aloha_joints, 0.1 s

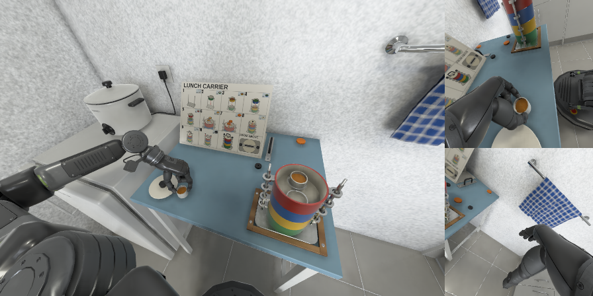R joints 122 79 -67 115 -81 95 -155, 393 -340 1102, 0 0 -100, 97 26 1, 96, tips 15 -12 123, 21 106 124, 4 106 125, -13 107 122, -28 104 102. L joints 113 109 -110 122 115 -67 -35, 286 371 828, -22 -14 -96, -68 73 5, 19, tips 15 -23 124, 16 -70 125, 6 -43 68, -10 -40 61, -21 -39 55. Torso joints 192. Base. Head 34 35. Camera 139 50 1282, 59 46 -66, 55 -83 -8
[1.976, 1.894, -1.924, 2.122, 1.999, -1.161, -0.617, 0.20, 0.015, -0.023, 0.124, 0.016, -0.070, 0.125, 0.006, -0.043, 0.068, -0.010, -0.040, 0.061, -0.021, -0.039, 0.055, 2.124, 1.376, -1.164, 2.012, -1.408, 1.659, -2.703, 1.00, 0.015, -0.012, 0.123, 0.021, 0.106, 0.124, 0.004, 0.106, 0.125, -0.013, 0.107, 0.122, -0.028, 0.104, 0.102, 0.192, 0.000, 0.000, 0.000, 0.595, 0.604]

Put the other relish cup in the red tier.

[1.977, 1.894, -1.920, 2.124, 2.000, -1.163, -0.614, 0.05, 0.016, -0.039, 0.120, 0.017, -0.055, 0.121, 0.006, -0.043, 0.066, -0.010, -0.040, 0.059, -0.021, -0.040, 0.053, 2.124, 1.376, -1.164, 2.012, -1.408, 1.659, -2.703, 1.00, 0.015, -0.012, 0.123, 0.021, 0.106, 0.124, 0.004, 0.106, 0.125, -0.013, 0.107, 0.122, -0.028, 0.104, 0.102, 0.192, 0.000, 0.000, 0.000, 0.595, 0.604]
